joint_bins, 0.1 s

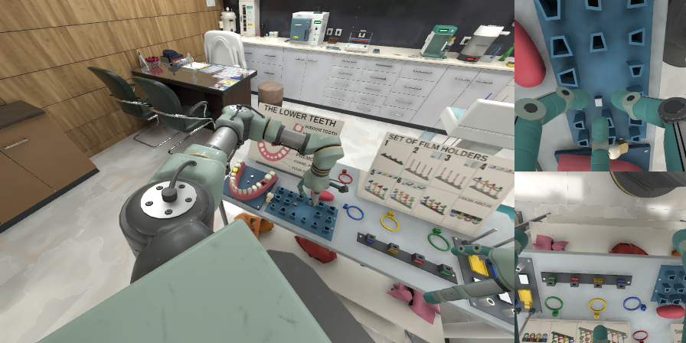R joints 92 33 -81 114 -126 121 130, 436 -120 255, 0 0 -100, 0 100 0, 142, tips 0 -82 147, 71 41 147, -71 41 147. L joints 76 51 -90 107 -132 98 -103, 467 266 92, 0 0 -100, -64 -77 0, 25, tips 0 21 146, 17 -10 145, -17 -10 145. Torso joints 452. Base. Head 54 46. Camera 74 66 646, 40 57 -72, 81 -58 0

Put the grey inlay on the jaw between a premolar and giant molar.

128 128 128 128 128 128 128 255 128 128 128 128 128 128 128 128 128 121 130 133 128 124 129 157 32 128 127 128 127 129 128 129 129 128 128 128 128 128 128 128
